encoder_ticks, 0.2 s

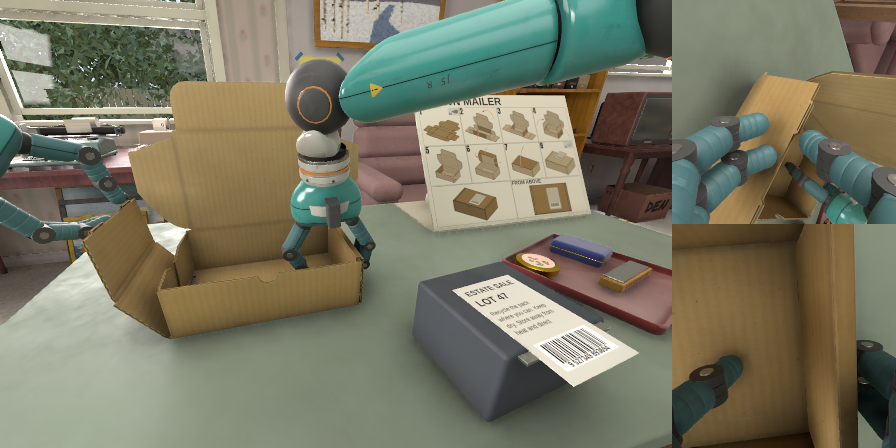R joints 92 43 -81 88 -109 77 -21, 551 -111 23, 17 -8 -98, -3 -100 8, 53, tips 0 -37 146, 12 33 147, -12 34 147. L joints 77 77 -69 109 -100 28 4, 571 159 135, 49 -57 -66, 43 -51 75, 17, tips 0 19 146, 12 -18 147, -12 -12 145. Torso joints 436. Base. Camera 192 -24 250, 89 -24 -39, -26 -97 0
3090,2538,1129,3049,804,2922,1813,53,0,-37,146,12,33,147,-12,34,147,2929,2919,1260,3291,912,2365,2096,17,0,19,146,12,-18,147,-12,-12,145,436,0,0,2048

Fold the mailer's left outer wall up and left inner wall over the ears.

3089,2530,1123,3042,802,2924,1812,60,0,-45,147,12,34,146,-12,31,146,2980,2858,1264,3287,856,2460,2187,18,0,19,145,12,-19,147,-12,-15,146,436,0,0,2048
